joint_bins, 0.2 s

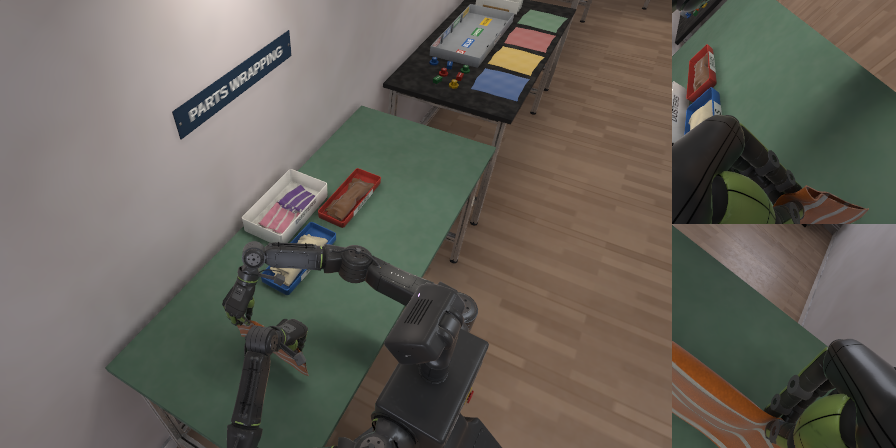R joints 92 3 -77 40 110 -79 -55, 588 42 151, 0 -2 -100, -2 100 -2, 0, tips 15 38 125, 23 49 125, 5 49 125, -13 48 121, -28 49 109. L joints 70 32 -53 109 94 -84 -18, 401 34 151, 0 -2 -100, 1 100 -2, 0, tips 15 -34 124, 20 -48 125, 4 -46 125, -13 -47 121, -28 -49 110. Torso joints 348. Base. Camera -75 551 1407, 37 -57 -73, -84 -53 -1

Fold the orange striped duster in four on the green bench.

131 121 125 116 126 118 122 0 128 128 128 128 128 128 128 128 128 128 128 128 128 128 128 121 130 132 131 129 136 125 0 128 128 128 128 128 128 128 128 128 128 128 128 128 128 128 128 128 128 128
